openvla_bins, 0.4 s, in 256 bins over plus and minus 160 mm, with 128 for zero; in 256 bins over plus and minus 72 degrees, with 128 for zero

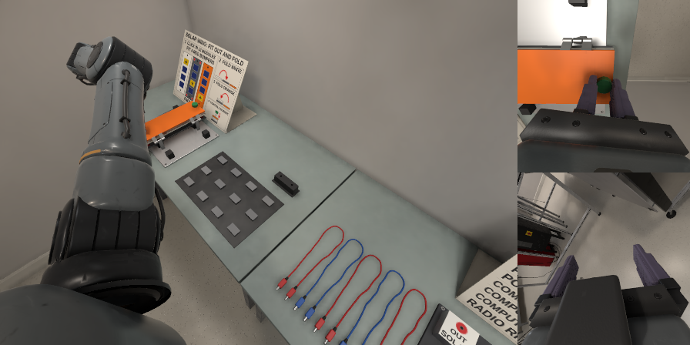R -465 712 91, -68 71 19, -13 -37 92, 94. L -457 -163 878, 0 62 79, -84 43 -33, 24. Base. Head 72 52. Camera 1463, 0 -62 -78

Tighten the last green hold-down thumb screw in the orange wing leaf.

128 128 128 128 128 128 255 128 128 128 127 167 178 107 128 128 128 128 128
